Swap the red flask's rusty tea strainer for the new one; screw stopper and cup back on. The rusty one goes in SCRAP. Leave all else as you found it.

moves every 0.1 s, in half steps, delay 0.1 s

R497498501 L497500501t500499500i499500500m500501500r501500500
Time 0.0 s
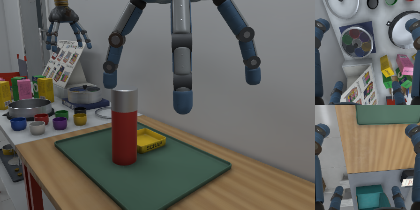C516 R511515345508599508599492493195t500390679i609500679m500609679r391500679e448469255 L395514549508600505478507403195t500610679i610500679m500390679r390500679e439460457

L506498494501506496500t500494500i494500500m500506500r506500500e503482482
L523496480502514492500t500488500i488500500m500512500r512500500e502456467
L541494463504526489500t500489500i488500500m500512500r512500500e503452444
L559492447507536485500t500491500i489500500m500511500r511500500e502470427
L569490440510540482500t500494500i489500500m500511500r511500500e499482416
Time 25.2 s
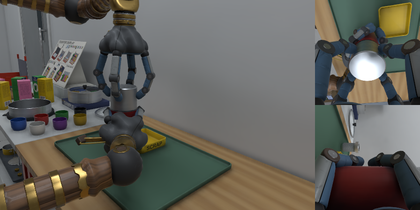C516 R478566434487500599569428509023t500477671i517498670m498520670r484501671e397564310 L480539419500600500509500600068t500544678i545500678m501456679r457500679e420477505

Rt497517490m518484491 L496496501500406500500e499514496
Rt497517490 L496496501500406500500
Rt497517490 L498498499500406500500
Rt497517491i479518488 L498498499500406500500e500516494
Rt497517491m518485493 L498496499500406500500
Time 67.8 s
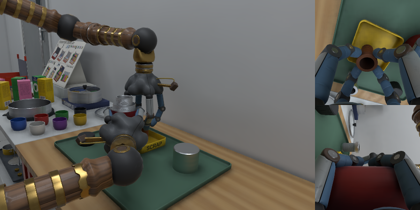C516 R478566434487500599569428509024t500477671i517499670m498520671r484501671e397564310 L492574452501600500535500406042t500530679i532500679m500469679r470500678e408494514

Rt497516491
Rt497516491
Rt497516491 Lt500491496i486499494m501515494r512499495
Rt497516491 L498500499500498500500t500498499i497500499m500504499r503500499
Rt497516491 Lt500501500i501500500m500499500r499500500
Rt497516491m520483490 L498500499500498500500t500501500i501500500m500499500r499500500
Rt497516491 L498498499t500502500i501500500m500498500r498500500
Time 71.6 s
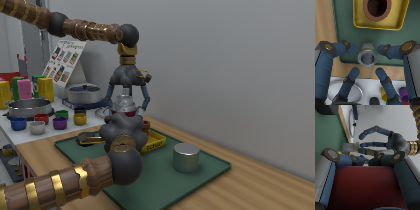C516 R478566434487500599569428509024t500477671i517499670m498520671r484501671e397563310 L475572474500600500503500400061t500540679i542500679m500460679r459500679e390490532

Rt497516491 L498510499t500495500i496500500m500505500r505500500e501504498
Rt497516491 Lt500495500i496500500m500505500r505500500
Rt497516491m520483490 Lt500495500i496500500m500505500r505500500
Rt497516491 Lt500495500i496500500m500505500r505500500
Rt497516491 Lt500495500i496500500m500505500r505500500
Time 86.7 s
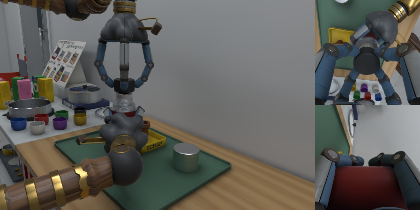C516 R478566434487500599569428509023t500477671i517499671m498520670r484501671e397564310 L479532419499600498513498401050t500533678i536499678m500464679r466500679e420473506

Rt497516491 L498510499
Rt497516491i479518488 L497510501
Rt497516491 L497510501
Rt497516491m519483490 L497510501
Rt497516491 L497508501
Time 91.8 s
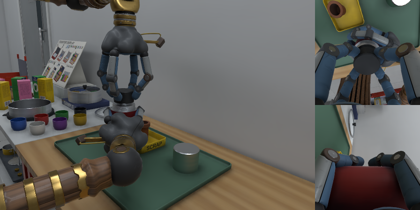C516 R478566434488500599569428509024t500477671i517499670m498520670r484501671e396563311 L480539419500600498591499459050t500534679i536500678m500464679r466500679e421464506

Rt497516491 L496502501500556500500
Rt497516491m519484492 L496502501500520500500
Rt497516491
Rt497516491
Rt497516491 L497498501500500500500
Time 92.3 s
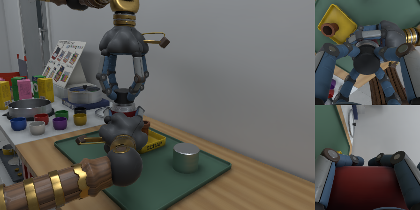C516 R478566433487500599569428509024t500477671i516499669m498520671r484501671e396563311 L479539419499600498566499425050t500534679i536500678m500464679r466500679e421464506

Rt497516491
Rt497516491i480518488m520483490
Rt497516491
Rt497516491
Rt497516491m519484491
Rt497516491m519484492
Rt497516491
Rt497516491
Rt497516491 Lt500488495i483501493m499518493r518500492
Rt497516491m520483490 L496502501500498500500t500499500i499500500m500501500r501500500
Rt497516491 Lt500501500i501500500m500499500r499500500
Rt497516491 Lt500501500i501500500m500498500r499500500
Rt497516491m519484491 L497504501499478502500t500502499i501500499r499500499
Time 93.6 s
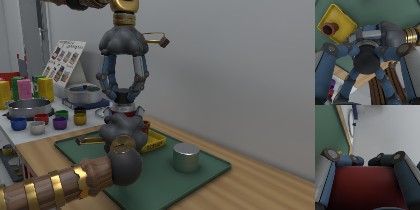C516 R478566433487500599569428509024t500477671i516499669m498520670r484501671e396563311 L479539419499600498567499425053t500535679i538500679m500463679r464500679e421464506

Rt497516491m519484492 L497502501499440502500i502500500m500498500r498500500
Rt497516491 L497500501501414503500t500508500i507499500m500493500r491500500e501506498
Rt497516491 L497500501501406503500t500509500i508499500
Rt497516491i480518489m520483491 L497498501502406501500t500507500i505499500m500496500r494500500e501506498
Rt497516491 L496498501502406501500t500501500i501500500r498500500
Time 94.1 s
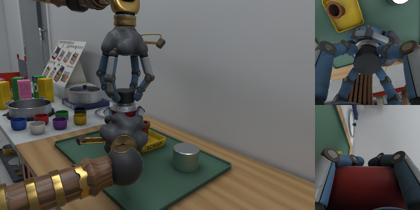C516 R478566433487500599569428509024t500477671i516499669m498520671r484501671e397563310 L479540419499600498596501473067t500543679i544500679m500457679r458500679e421466506

Rt497516491 L498498499501406503500i498500500e501506498
Rt497516491i479518487 L498500499499406502500
Rt497516491r516482491 L497498501501408503500e501506498
Rt497516491 L497498501501408503500
Rt497516491i480518488 L498498499502406501500e501506498
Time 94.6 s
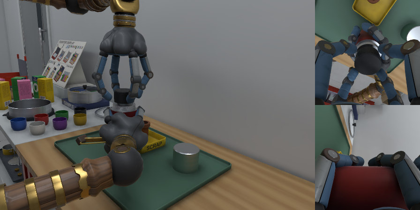C516 R478566433487500599569428509024t500477671i517499670m498520671r484501671e397563310 L479540419499600498581502558069t500544679i544500679m500456679r456500679e421467506

Rt497516491 L498500499501406503500
Rt497516491 L497498501499408502500e501508498
Rt497516491 L497498501499408502500
Rt497516491 L497498501501406503500e501510496
Rt497516491 L496500501501406503500
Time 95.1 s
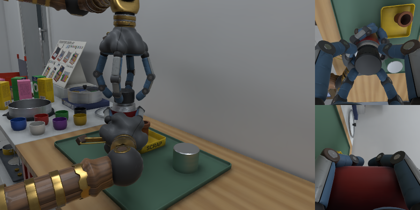C516 R478566433487500599569428509024t500477671i516499669m498520671r484501671e397564310 L479540419499600498505502600069t500544679i544500679m500456679r456500679e420469506

Rt497516491i480519489 L496498499501408503500e501508496
Rt497516491m519483490 L498498499501408503500
Rt497516491 L497498501502406501500e501508496
Rt497516491i479518487 L497500501500406500500
Rt497516491m520484491 L497498501499408502500e498514499
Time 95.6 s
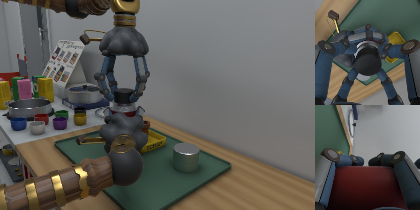C516 R478566433487500599569428509023t500477671i517499670m498520670r484501671e397563310 L479540419499600498425500566069t500544679i544500679m500456679r456500679e420472506

Rt497516491m520484492 L497500501499408502500
Rt497516491r517482490 L498500499501406503500e501508496
Rt497516491i480518488 L498498499501406503500
Rt497516491m520483490 L497496501501408503500
Rt497516491 L496498501499408502500e499516497
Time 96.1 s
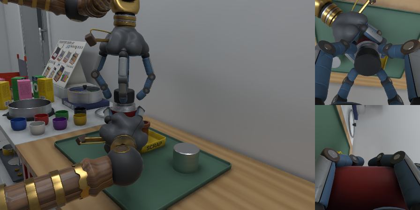C516 R478566433487500599569428509024t500477671i517499669m498520671r484501671e397563310 L479540419499600498402499483069t500544679i544500679m500456679r456500679e420475505

Rt497516491r516482491 L497500501502406501500
Rt497516491m519484491 L497500501502406501500
Rt497516491 L496498499499408502500e499516496
Rt497516491i480518489 L497498501499408502500
Rt497516491r517482490 L497498501502406501500e499514496
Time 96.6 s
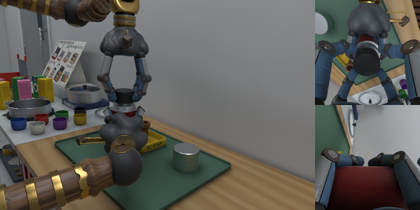C516 R478566433487500599569428509023t500477671i516499669m498520670r484501671e397564310 L479540419499600498452497413069t500544679i544500679m500456679r456500679e420479505

Rt497516491m520484492 L496500501502406501500
Rt497516491i479518487 L496498499499422502500e500514494
Rt497516491 L498498499499458502500
Rt497516491r516482491
Rt497516491i480518488m520483490 L497500501
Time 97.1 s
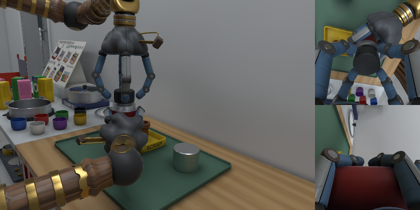C516 R478566433487500599569428509024t500477671i517499670m498520671r484501671e397563310 L479540419499600497522498402069t500544679i544500679m500456679r456500679e419483504

Rt497516491
Rt497516491 L497498501501502498500t500495500i496500500m500506500r505500500
Rt497516491 L499496502503506499500t500490500i490500500m500511500r511500500
Rt497516491m519484491r517482490 L499496502503510499500t500488500i488500500m500513500r513500500
Rt497516491i480518489 L497496501501512498500t500497499i496500499m500505498r505500498
Rt497516491 L497498501501522498500t500489495i485500493m500517492r516500492
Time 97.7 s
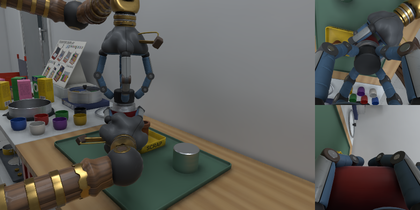C516 R478566433487500599569428509023t500477671i516499669m498520670r484501671e397563310 L480540419499600499518499402054t500537680i537500679m500463680r463500680e419482504

Rt497516491m520484492 L497500501500548500500t500479489i471500484m500531483r530500484
Rt497516491i479518488 L497498501500572500500t500474486i464500479m500537478r536500479e504484501
Rt497516491i479518487 L497496501501586498500t500474486i464500479m500538478r537500479
Rt497516491r516482491 L498496499501592498500e504480501
Rt497516491m520483490 L498496499500594500500
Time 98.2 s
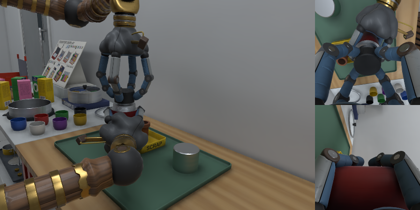C516 R478566434487500599569428509024t500477671i517499670m498520671r484501671e397564310 L480540419500600499467499406051t500535678i535500678m500464678r465499678e420480504

Rt497516491i480518488 L497496501500594500500e501484503
R496500501t497516491 L497496501499594497500
Rt497516491m519484491 L497496501499594497500e501484503
Rt497516491 L497496501500594500500
Rt497516491 L498496499500594500500e505484497
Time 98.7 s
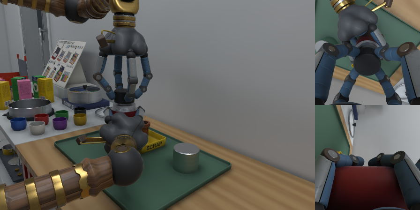C516 R478566433487500599569428509023t500477671i517499670m498520670r484501671e397563310 L480540419500600499406500467051t500535678i535500677m500464678r465499678e420475505

Rt497516491 L498496499501594498500
Rt497516491r517482490 L498496499501596498500e502486501
Rt497516491m520484492 L497496501500596500500
Rt497516491 L497496501500594500500e503488499
Rt497516491 L498496499499594497500
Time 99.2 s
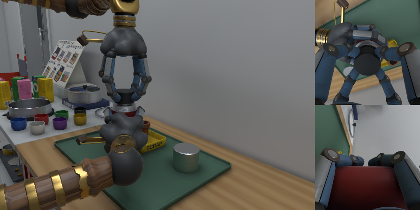C516 R478566433487500599569428509023t500477671i517499670m498520670r484501671e397563310 L480540419499600499416500554051t500535678i535500677m500464678r465499678e421472506

Rt497516491 L498496499499594497500e503490499
Rt497516491i480518489m519483490 L497496501501594498500
Rt497516491r516482491 L497496501501594498500e503486499
Rt497516491 L498496499501594498500
Rt497516491i479518488m520484492 L498496499501594498500
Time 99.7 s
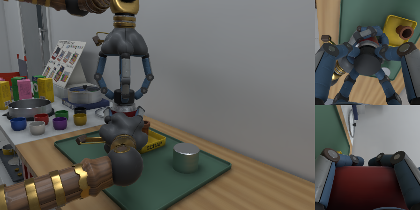C516 R478566433487500599569428509024t500477671i517499670m498520670r484501671e397563310 L480540419500600499490501600051t500535678i535500677m501464678r465499678e421468506

Rt497516491i479518487 L496496499500594500500e503492497
Rt497516491 L497496501501594498500
Rt497516491 L497496501501594498500e503490497
Rt497516491i480518488m520483490 L497496501501594498500
Rt497516491 L498496499501594498500e500494500
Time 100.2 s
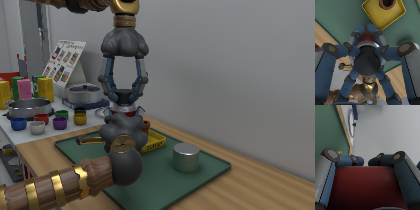C516 R478566434487500599569428509024t500477671i517499670m498521671r484501671e397564310 L480540419499600499572501570051t500535678i535500677m501464678r465499678e421466506

Rt497516491 L497496501501594498500
Rt497516491 L497496501501594498500e503490497
Rt497516491 L497496501499594497500
Rt497516491r517482490 L498496499499596497500e503494497
Rt497516491m519484492 L497496501501594498500
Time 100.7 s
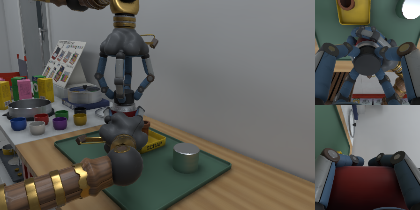C516 R478566434487500599569428509024t500477671i517499670m498520670r484501671e397563310 L480541419500600499599500487051t500535678i535500677m501464678r465499678e421465506

Rt497516491 L497496501501594498500e504492495
Rt497516491 L497496501500576500500
Rt497516491m520483491 L498496499500538500500
Rt497516491r516482491 L498496499501510498500
Rt497516491i480518489
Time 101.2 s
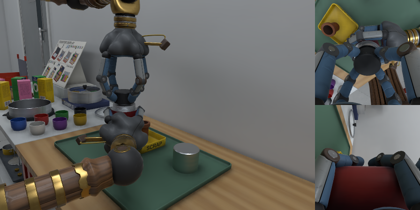C516 R478566434487500599569428509024t500477671i517499670m498520671r484501671e397563310 L480541419499600499567500425051t500535678i535500677m501464678r465499678e421463506

Rt497516491 L497496501
Rt497516491 Lt500485494i479500491m499523490r521501491
Rt497516491i479518488 Lt500499499i498500499m500502499r502500499
Rt497516491i479518487 L497496501500498500500t500501500i501500500m500499500r499500500
Rt497516491m520483490 Lt500501500i501500500m500499500r499500500
Rt497516491 L497498501500480500500t500501500i501500500m500499500r499500500
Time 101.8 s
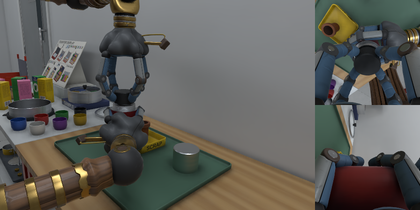C516 R478566434487501599569428510024t500477671i517499670m498520671r484501671e397563310 L480540419499600499567500426055t500537678i537500678m501462679r463499678e421463506

Rt497516491i480518488 L497498501500444500500t500502499i502500499m500498499r498500499
Rt497516491 L498498499500416500500t500506500i505500500m499495500r495501500e501506498
Rt497516491m519484492 L496498499500406500500r494501500
Rt497516491 L496498501500406500500i504500501e500504500
Rt497516491 L497500501500406500500m500498500
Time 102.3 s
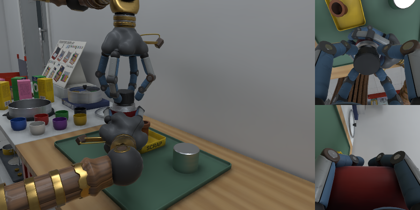C516 R478566433487500599569428509024t500477671i517499670m498520670r484501671e397563310 L480540419500600499598500481065t500542678i542500678m500458679r458500678e421464506

Rt497516491m520483491 L499498502501406503500e501506498
Rt497516491i480518489m520483490 L497500501499406502500t500501500
Rt497516491 L498500499500406500500i501500500e501508498
Rt497516491 L496498501502408501500
Rt497516491i479518487m519484491 L497498501502408501500e501506498
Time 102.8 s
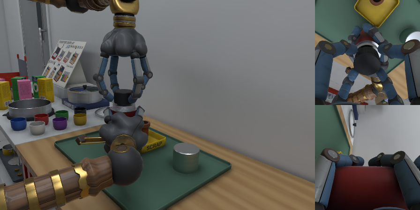C516 R478566433487501599569428509023t500477671i517499670m498520670r484501671e397563310 L480540419500600499576501565068t500544678i543500679m500456679r456500679e421466506

Rt497516491 L498500499499406502500
Rt497516491 L498498499499406502500e501512496
Rt497516491i480518488 L497498501500406500500
Rt497516491i480518489 L497498501500424500500e501506498
Rt497516491 L497500501500462500500
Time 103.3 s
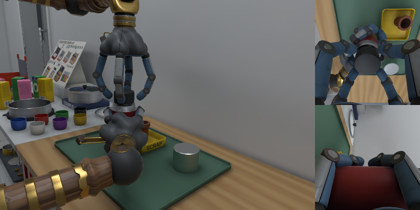C516 R478566433487500599569428509023t500477671i517499669m498520670r484501671e397563310 L480540419500600499498501600068t500544678i544500679m500456679r456500679e421469506

Rt497516491m520484492r517482490 L497498501
Rt497516491i479518487
Rt497516491
Rt497516491 L497498501499502502500t500496500i496500500m500505500r504500500
Rt497516491i480518488m519483490r516482491 L497496501499506502500t500490500i490500500m500510500r510500500
Rt497516491i480518489 L496496501497510501500t500489500i489500500m500512500r511500500
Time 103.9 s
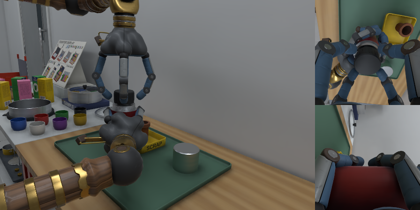C516 R478566433487500599569428509024t500477671i517499669m498520671r484501671e397563310 L480540419499600499489501599067t500543678i543500679m500457679r456500679e421469506

Rt497516491 L496496499498512499500t500496500i497500500m500503500r504500500
Rt497516491m519484492 L497498501500524500500t500495497i491500496m500510495r509500496
Rt497516491i479518487 L497500501500550500500t500484492i477501488m501525487r523500488e504496495
Rt497516491 L498500499498572499500t500475486i464501479m501538478r536500479
Rt497516491 L496498499499582497500t500475486i464501479m501537478r536499479e503492497
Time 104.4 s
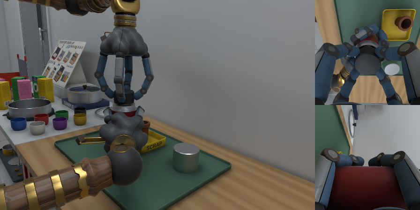C516 R478566434487501599569428509024t500477671i517499670m498520671r484501671e397563310 L479540419498600498513502599052t500536678i536500678m499464678r464500678e421468506

Rt497516491i480518488m520483490 L496498501499586497500m501536479r535499480
Rt497516491 L496496501499588497500
Rt497516491i480518489 L497496501499588497500t500476487e503492497
Rt497516491m519484492 L498496499498586499500
Rt497516491r517482490 L498496499498576499500
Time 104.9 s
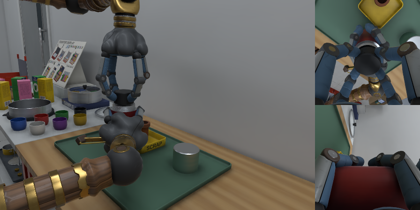C516 R478566434487500599569428509023t500477671i517499670m499520670r484501671e396564310 L479540419499600498581502559050t500535677i535500677m500465678r465500677e421467506

Rt497516491i479518488 L496496499499554497500
Rt497516491i479518487m520483491 L496496501499538497500e499492502
Rt497516491r516482491 L496496501500534500500
Rt497516491 L498496499500532500500i466503481m504536479r535497480
Rt497516491 L498496499498532499500
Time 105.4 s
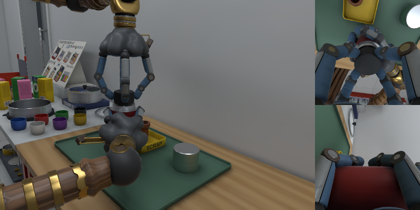C516 R478566434488500599569428508024t500477671i517499670m498520671r484501671e396564311 L479540419499600499599501512050t500535677i534499677m498465678r465501677e421465506

Rt497516491i480518489 L496496499498532499500
Rt497516491 L496496501500534500500
Rt497516491m519483490 L496496499500530500500i467505481m506536479r536495480
Rt497516491i479518487 L496496499498522499500
R496498499500500500500t497516491 L497498501500500500500i468508482m510536479r537493479
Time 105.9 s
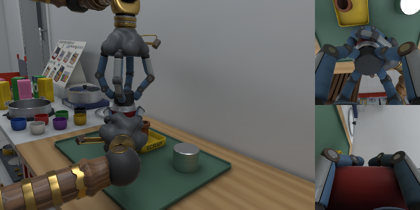C516 R478566434489500599569428507024t500477671i517499670m498520671r484501671e395564311 L480541419499600499599501485050t500535677i533497677m495465678r464503678e421466506

R496498501t497516491m519484492
Rt497516491i480518488
Rt497516491
Rt497516491m520483491 Lr537493479
Rt497516491 Lt500478489i470504484m504533482r534496482
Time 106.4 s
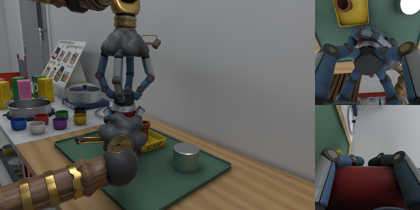C516 R478566434491500600569428506024t500477671i517499669m498520671r484501671e393565312 L480541420499600499599501487050t500535677i533498677m497465678r464502678e421466506

Rt497516491i480518489 L496498501500502500500t500490496i486503494m504516493r516497493
Rt497516491 Lt500501500i500500501m501500500r501500500
Rt497516491 L498498499500502500500t500501500i501500500m500499500r499500500
Rt497516491 Lt500501500i501500500m500499500r499500500
Rt497516491i479518487m520483490 L497498501t500502499i502501499m501499499r499499499
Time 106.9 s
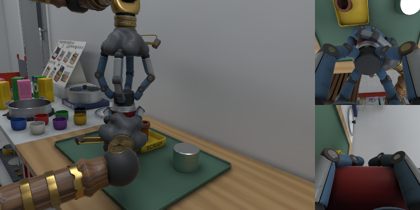C516 R478565434490500600569428506024t500477671i517499670m498520671r484501671e394564312 L480540419499600499599501487054t500537678i535497678m496463678r462502678e421466506

Rt497516491 L497492501500500500500t500503500i503501500m501497500r497499500
Rt497516491 L498480499500488500500t500512500i513502500m503488500r490498500
Rt497516491 L500466500500474500500t500516501i518501501m503482500r483498500
Rt497516491i480518488m520484491 L511460497500456500500t500519501i520501501m502481500r482499500e507478492
Rt497516491 L526460496502440501500t500512501i514501501
